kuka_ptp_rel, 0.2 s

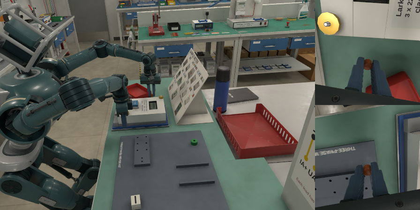R joints 125 29 -120 111 -64 71 72, 403 -103 93, 0 0 -100, 5 100 0, 14. L joints 106 27 -111 69 108 -83 -68, 573 186 72, 1 0 -100, -96 28 -1, 14. Torso joints 266. Base. Camera 420 -1019 710, 13 85 -51, 98 -18 -5

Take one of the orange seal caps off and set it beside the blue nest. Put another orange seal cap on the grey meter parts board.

R: PTP_REL {A1 1.03, A2 3.88, A3 -4.72, A4 3.46, A5 -2.32, A6 -2.71, A7 14.41}
R: GRIP(0.0)
L: PTP_REL {A1 -1.55, A2 2.67, A3 -0.86, A4 2.98, A5 -1.31, A6 2.21, A7 6.29}
L: GRIP(0.0)
